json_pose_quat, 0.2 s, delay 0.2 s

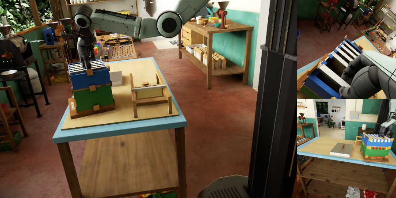R 751 -223 1097, -5 7 -100, 25 -97 -8, 13, tips 20 40 149, 31 72 149, 8 71 150, -14 52 68. Base. Camera 593 923 1403, -9 -91 -40, -99 14 -8
{"arm": {"position": [0.751, -0.223, 1.097], "rotation": [0.037, -0.991, -0.125, 0.020], "gripper": 0.013, "thumb": [0.020, 0.040, 0.149], "index": [0.031, 0.072, 0.149], "middle": [0.008, 0.071, 0.150], "ring": [-0.014, 0.052, 0.068]}, "base": [0.000, 0.000, 0.000]}

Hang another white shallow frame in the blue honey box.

{"arm": {"position": [0.751, -0.223, 1.096], "gripper": 0.015, "thumb": [0.020, 0.039, 0.149], "index": [0.031, 0.073, 0.149], "middle": [0.008, 0.072, 0.150], "ring": [-0.014, 0.051, 0.068]}}
